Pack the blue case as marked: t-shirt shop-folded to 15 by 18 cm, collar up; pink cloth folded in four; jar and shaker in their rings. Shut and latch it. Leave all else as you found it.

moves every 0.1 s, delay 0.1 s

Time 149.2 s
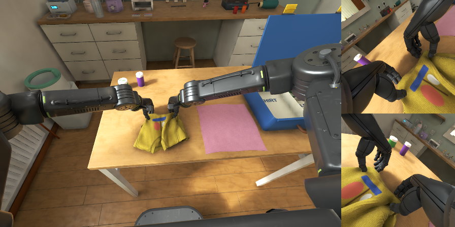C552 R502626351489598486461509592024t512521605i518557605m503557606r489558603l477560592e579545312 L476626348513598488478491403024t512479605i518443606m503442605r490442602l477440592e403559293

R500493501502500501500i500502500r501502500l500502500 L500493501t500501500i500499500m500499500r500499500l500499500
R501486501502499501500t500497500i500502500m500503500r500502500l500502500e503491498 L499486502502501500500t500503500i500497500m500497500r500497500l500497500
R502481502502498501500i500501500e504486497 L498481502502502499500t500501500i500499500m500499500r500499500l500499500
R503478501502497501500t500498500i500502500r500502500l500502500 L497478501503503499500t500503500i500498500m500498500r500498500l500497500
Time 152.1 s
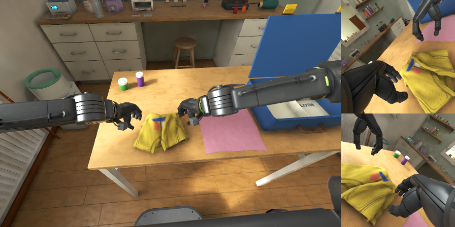C552 R513610330489599498447496585033t512517604i518562605m503562606r490562602l477564592e599537300 L466611326510599499463503407033t513483605i518438606m503438606r489438602l477436592e385552275

R488511475506503504500 L504513476505497498500
R488513477507503504500r500499500e492524508 L504514477505497498500t500499500r500501500
R489515480507503504500t500501500 L503515480505497498500m500501500
R491516483507503504500i500499500m500499500r500499500l500499500 L503515483505497497500t500499500i500501500r500501500l500501500
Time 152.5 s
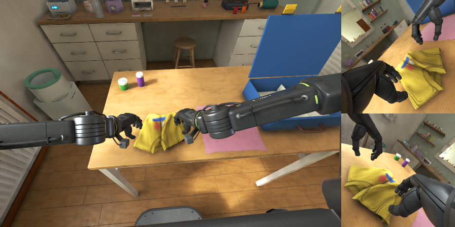C552 R509614323485599506450487586031t513518604i518561605m503561606r490562602l477563592e598545302 L468615319512599506466510406031t513483605i518439606m503439605r489439602l477437592e383557272

R492516486506503504500 L502516487504498498500
R493517489506502504500 L502517489503498498500
R494519492 L502519492502499499500
R494521494 L502521494e504512501
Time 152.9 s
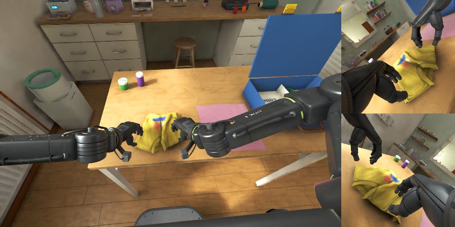C552 R506620319481597514454479586030t513518604i518560605m503560606r490561602l477563592e596554304 L468620315515598511469515406029t513482605i518440606m503440605r489439602l476438592e383563270

R495522496 L502523496e504511502
R496522497 L502522496e504511502
R498518498 L501518497e503509501
R499514498 L501513498
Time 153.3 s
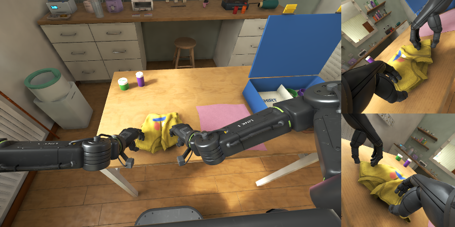C552 R504627318480597515454478586030t513518604i518560605m503560606r490561602l477563592e593561305 L469628313515598511469516406029t513482605i518440606m503440605r489440602l476438592e384567270

L500507499
R500503499
hold
hold
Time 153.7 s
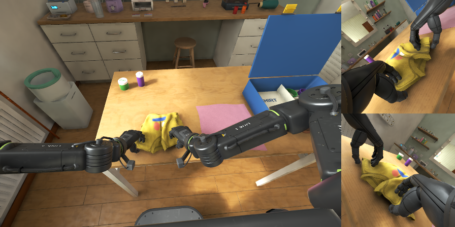C552 R504630318480597515454477586030t513518604i518560605m503560606r490561602l477563592e592563305 L469630313515598511469515406029t513481605i518440606m503440605r489440602l476438592e384569270

R500500500 L500501499t499500500
R500501500t500503500i500498500m500498500r500498500l499499500 L500502500t499498500i500502500m500502500r500502500l500502500
Rt500504499m500498499r500493500l499493500 L501502500t500495499i500504499r500507500l500507500
R500500500t500502500i500498500m500497500r500498500l500499500 L501502501t500489497i500507498m500503499
R499500501t500502500m500499500r500496500l500495500 L501502502t501483496i500509498m500504499r500505500l501505500
Rt500508499i500495499m500498500r500496500l500496500 L501501502t501489497i500506499
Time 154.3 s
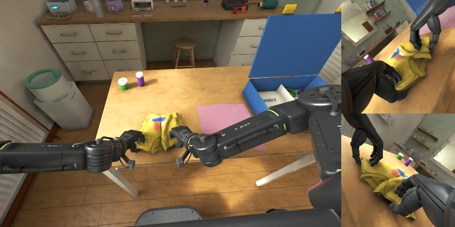C552 R504630318480597515454477586025t513521604i518558605m503558605r490557602l477559592e592564305 L469631313515598511469515406022t513477604i518444605m503442605r489445602l476443592e385569271

R499499501t501515496i500491498m500496499l500495500 L501500502t501490497i500506499m500504499r500502500l500502500
Rt501517495i500491497m500494498r500496500l500496500 Lt500493498i500505499m500504499r500503500l500503500
R499499501i500493498r500497500l500497500 L501500502i500505499r500503500
R499500501i500496499m500496499r500497500l500497500 Lt500495499m500503500r500503500l500503500
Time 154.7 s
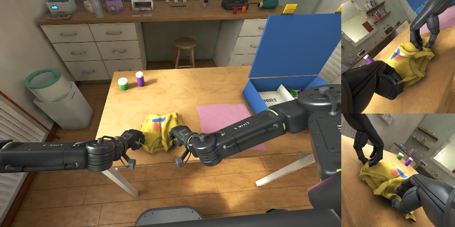C552 R504630318480597515454477586006t514534601i518550603m503554604r490553602l477554592e592564305 L469631314515598511469516406003t514464600i518451604m503446604r490448602l477447592e385569271

R499500501t500504499i500496500m500497500r500497500 L501500502i499505499m500503500
Rm500497500l500498500 L501500501t500494498i499506498m500503500r500502500l500502500
Rt501506498i500495499m500497500r500498500l500498500 L501500501t500493498i499507498m500503500r500503500l500502500
Ri499494498m500496499r500497500l500497500 Ll500502500
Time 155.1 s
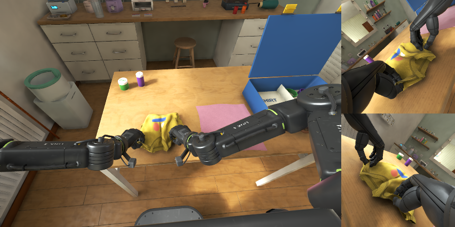C552 R503630319480597515454477586001t514536601i518548604m503551604r490549603l477551592e592564306 L470631315515598511469516406001t514463601i517451604m503449604r490451602l477450592e385569271

R500500500t501507497 Li500508497m500503499l500502500
Rl500498500 Lt501492497i500509497r500502500l500502500
Rt501508497i500494498 Lm501503499
hold
Rm501497499r500499499 Ll500501500
Ri500493498m501496499r500498499l500499500 Lr500501500
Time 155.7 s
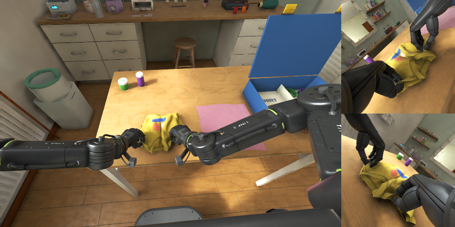C552 R503630319480597515454477586000t514537601i518548604m504549604r490546602l477548592e592564306 L470631315515598511469516406000t514463602i517451605m504451604r489454602l476453592e385569272

R501498499500501500500t501508497 L500500499t501491496
R502497500499501500500m500496499 L500498499500499500500
R503494501498502499500t501509497i499493498r500499500l500499500e500491502 L500495500499499501500
R505490502497502498500e501486502 L499490501499498501500
R507487503497503497500t501510496i499492497r500499500e501483502 L499487503498497502500
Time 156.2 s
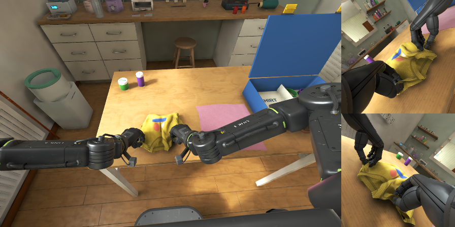C552 R504629319481597514455479587000t514536602i517548605m504548605r490545602l477547592e592563306 L470630316514598511470515406000t514463602i517451605m504451604r489455602l476453592e385569272

R509486504497503497500m500496499l500499500 L498485504498497502500i500510497
R509485505496503497500r500499500 L499484504498497502500
R509485505496503497500 L499484504498497502500m500503500
R509486505496503497500i500491497m500496498l500499500 L499485505498497502500r500501500l500501500
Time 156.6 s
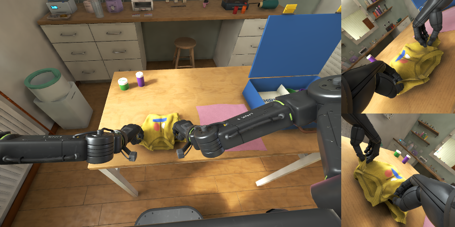C552 R507625321485598510457484589000t513537602i517548605m504548605r490544602l477546592e593557306 L469625317512599509473512404000t514463602i518451605m504451604r489455602l476454592e386566273

R509486505496502497500r500499500 L499485505497498502500t500490496
R509486506497502497500t501511496 L499485506m500503499r500501500
R510486507497502498500 L499485506498499501500i499510497r500501500
R510487507497502498500 L499486507498498501500t500489496l500501500
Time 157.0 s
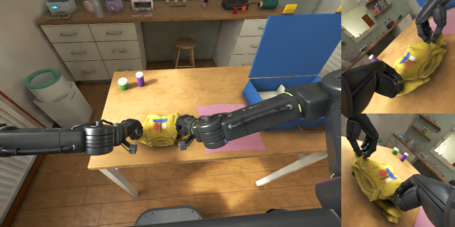C552 R510620323488599507459489591000t514536602i518548605m503548605r490543602l477545592e595552305 L468620319510599507475509404000t514463602i518451605m504452605r489456602l476454592e386563275

R509487508497501498500m500495498r500499500l500499500e505482496 L499486508498498502500r500501500
R508489506497501498500t501511495 L500488507498498502500i499511496m500503499
R506491505498501498500i499490496 L500491506t500488495m500504499r500501500l501501500
R504494503 L500494503r500501500
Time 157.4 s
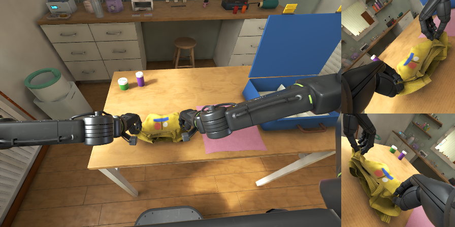C552 R513616326490599503460493592000t514537603i518548605m503547605r490542602l477544592e597546303 L468616321508600504477506403000t514464603i518452606m504453605r489457602l476455592e387560277

Lm500504498
L500498500i499512496r500501500l500501500
hold
hold
hold
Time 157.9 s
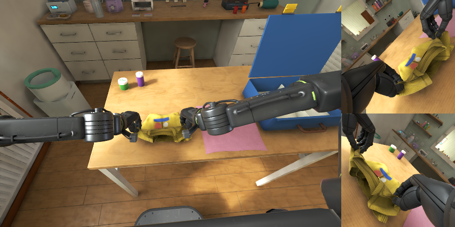C552 R514615326491600503461494592000t513537602i517548605m503547605r490542602l477544592e597544303 L468615322508600504477506403000t514464603i517452606m504453605r489458602l477457592e387559277

hold
R500497500 L500497500e501494502
R500494502499501500500 L500494502499499500500e501492503
R500489505499501499500 L499489505
R500484509498502499500 L499485508498498501500
R500480512498502499500 L499481511498498502500
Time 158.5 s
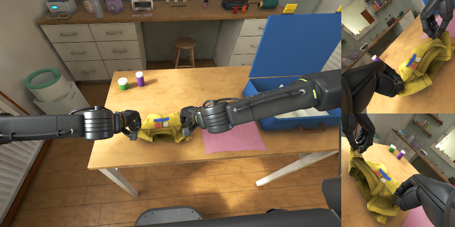C552 R514614327492600502461495592000t513537602i517548605m503547605r490542602l477544592e597543303 L468613323508600503478505403000t514464603i517452606m504453605r489458602l477457592e387557278

R500479514498502498500 L499480514498498502500
R500480515498502498500 L499480516498498501500
R499481516499503498500 L499481517498497501500
R499483517499503499500 L498483517498497501500
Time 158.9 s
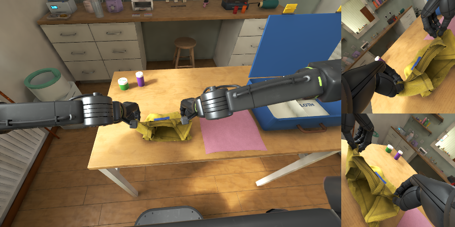C552 R514607332494600500463498593000t513537602i517548605m503547605r490542602l477544592e596538303 L467607328506600501480502402000t514464603i517452606m504453605r489458602l477457592e389553280

R499485518499502499500 L498484518
R499486519498502499500e493488502 L498486519498498501500
R499487520498502499500e491488503 L499487520498498501500
R499488521498502499500 L499488521
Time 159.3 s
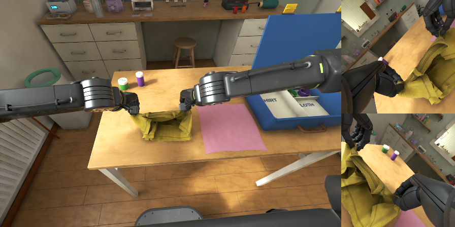C552 R513602338495600498466500594000t513537602i517548605m503547605r490542602l477544592e595535303 L467602334505600499483500401000t514464603i517452606m504453605r489458602l477457592e390550282

R499489522 L498489522499498500500
R498490523499502500500 L498490523499498500500
R498491524499502500500 L498491524499498500500t501487494
R498492523498502500500 L498492523499498501500
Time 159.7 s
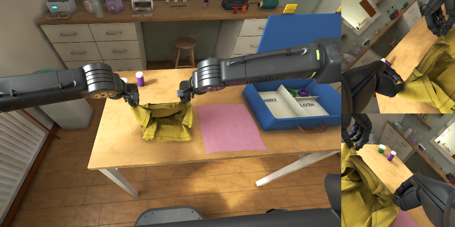C552 R513599345496600496468503595000t513537602i517548605m503547605r490542602l477544592e592532304 L466599341505600496485497401000t514464603i517452606m504453605r489458602l477457592e393548284

R498494521499502499500 L498494521499498501500e510494509
R499496517 L498496517
R499497512500501500500 L499497512499499500500
hold
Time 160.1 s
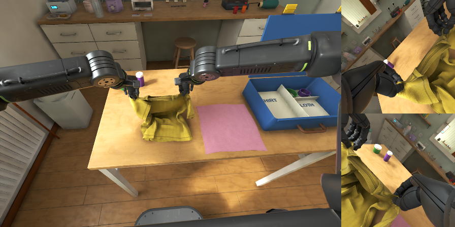C552 R512597353496600494470505595000t513537602i517548605m503547605r490542602l477544592e589531305 L465597349504600495487495401000t514464603i517452606m504453605r489458602l477457592e396546287

hold
L500499500
hold
hold
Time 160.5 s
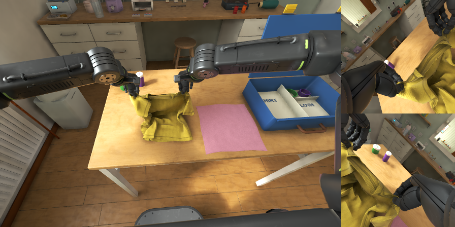C552 R512597355496600494470505595000t513537602i517548605m503547605r490542602l477544592e588532306 L465597351504600494488495401000t514464603i517452606m504453605r489458602l477457592e397546288

hold
hold
hold
hold
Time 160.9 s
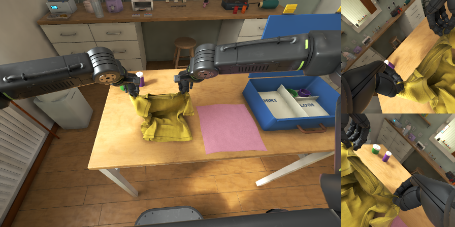C552 R512597355496600494470505595000t513537602i517548605m503547605r490542602l477544592e588532306 L465597351504600494488495401000t514464603i517452606m504453605r489458602l477457592e397546288

hold
hold
hold
hold
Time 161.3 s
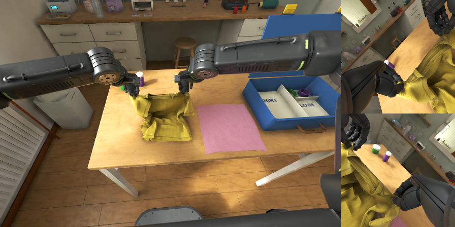C552 R512597355496600494470505595000t513537602i517548605m503547605r490542602l477544592e588532306 L465597351504600494488495401000t514464603i517452606m504453605r489458602l477457592e397546288

hold
hold
hold
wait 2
R501497499 L500497498
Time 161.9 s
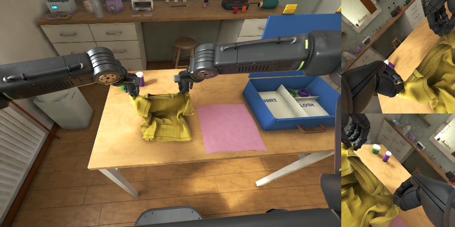C552 R512597355496600494470505595000t513537602i517548605m503547605r490542602l477544592e588532306 L465597351504600494488495401000t514464603i517452606m504453605r489458602l477457592e397546288

R501494498 L500494497
R501489496 L500489496501500500500
R501484494501499500500 L500484495
R501478493e503488494 L500478493502501500500
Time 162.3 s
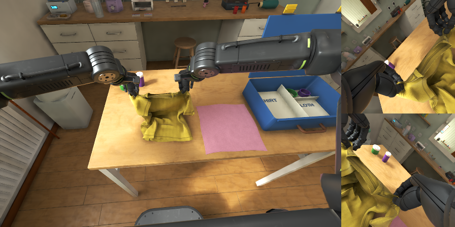C552 R512595354496600494471505595000t513537602i517548605m503547605r490542602l477544592e589531305 L465595350504600494488495401000t514464603i517452606m504453605r489458602l477457592e396545287

R501473491502499500500e504486493 L500473491
R501470489502499500500e506485491 L501470489502502500500
R501468488502499501500e506486491 L501468488
R502469488502498501500e506487490 L501468487502502500500
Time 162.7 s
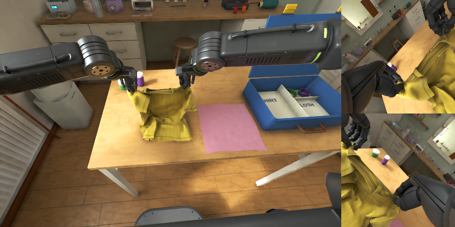C552 R512587352496600496469503595000t513537602i517548605m503547605r490542602l477544592e590527303 L465587348504600497487497401000t514464603i517452606m504453605r489458602l477457592e395542286

R502468488 L501468487
R501468487501498500500 L501468487502502499500e497481492
R501468486501498500500 L501468487e498475491
R501467486501498500500 L501467486501502500500e498473490
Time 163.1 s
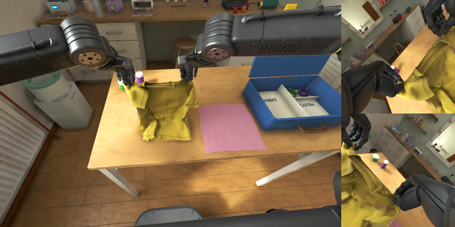C552 R512576348495600498468500595000t513537602i517548605m503547605r490542602l477544592e593522299 L465576344505600499485499401000t514464603i517452606m504453605r489458602l477457592e394537284

R501466485501498500500 L501466485500502500500e500471489
R502465485500498500500 L501466485500503500500e500472488
R502466484500497500500 L501466484500503500500e501471486
R502467483499497500500 L501467483500503500500e501475487
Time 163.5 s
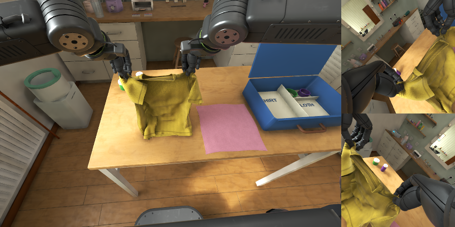C552 R513565344495600499466499594000t513537602i517548605m503547605r490542602l477544592e595517296 L466565340505600499482500402000t514464603i517452606m504453605r489458602l477457592e393528280

R501469482500497500500 L501469482e501476486
R501474481500497500500 L501473481499502500500e500479486
R501478479 L502478480499503500500e500482487
R502483477499498499500 L502483477e499484486
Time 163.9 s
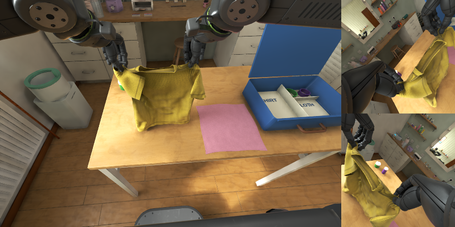C552 R513555338495600499462499593000t513537602i517548605m503547605r490542602l477544592e597514292 L466555334505600499479500402000t514464603i517452606m504453605r489458602l477457592e393519274

R502486475498498499500 L502486475499503501500e498485485
R502489472498497499500 L502489472498502501500e497487485
R502492470498498499500 L502491470498502501500e497491487
R502494471498498499500 L502494471498502500500e497491486
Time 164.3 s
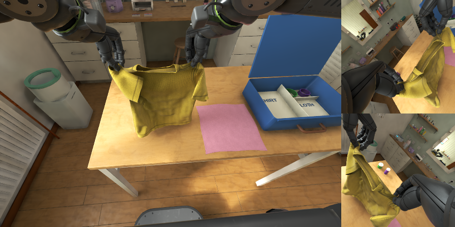C552 R514550331496600497460501592000t513537602i517548605m503547605r490542602l477544592e599512289 L467550326505600498476499403000t514464603i517452606m504454605r489458602l477457592e392514269

R502496474e505494490 L502496474498502500500e498489486
R502497480e503492490 L502497480e499491489
R501498486499499500500e502492491 L501498486e500495493
R501499492e500495494
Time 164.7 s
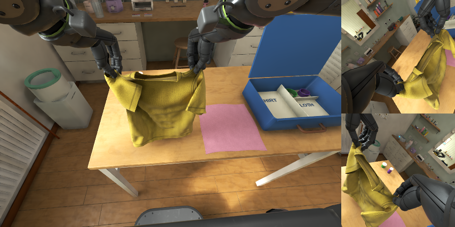C552 R515549322496600496458502591000t513537602i517548605m503547605r490542602l477544592e600510286 L468548318504600496474497403000t514464603i517452606m504454605r489458602l477457592e391511265

hold
hold
hold
hold
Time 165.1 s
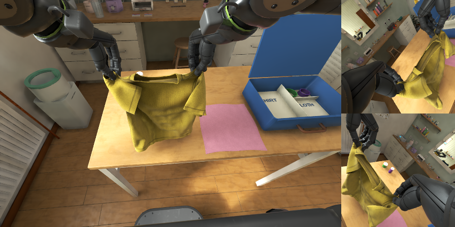C552 R515548320496600495458503591000t513537602i517548605m503547605r490542602l477544592e601508284 L468548316504600496474497403000t514464603i517452606m504454605r489458602l477457592e391510264

hold
hold
hold
R500499498
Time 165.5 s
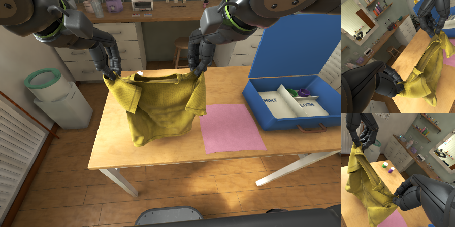C552 R515548320496600495458503591000t513537602i517548605m503547605r490542602l477544592e601508284 L468548316504600496474497403000t514464603i517452606m504454605r489458602l477457592e391510264

hold
hold
hold
hold
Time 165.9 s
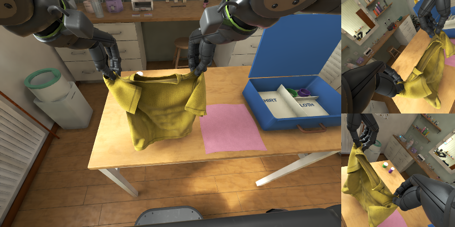C552 R515548320496600495458503591000t513537602i517548605m503547605r490542602l477544592e601508284 L468548316504600496474497403000t514464603i517452606m504454605r489458602l477457592e391510264

hold
hold
hold
hold
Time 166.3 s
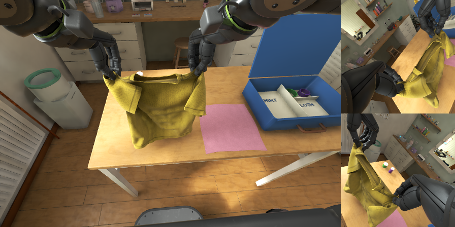C552 R515548320496600495458503591000t513537602i517548605m503547605r490542602l477544592e601508284 L468548316504600496474497403000t514464603i517452606m504454605r489458602l477457592e391510264

hold
hold
hold
hold
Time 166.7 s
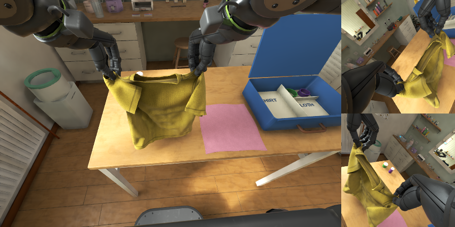C552 R515548320496600495458503591000t513537602i517548605m503547605r490542602l477544592e601508284 L468548316504600496474497403000t514464603i517452606m504454605r489458602l477457592e391510264

hold
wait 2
R502500498 L502500497
R503500496 L503500495
R506501493499499499500 L505501492499501501500
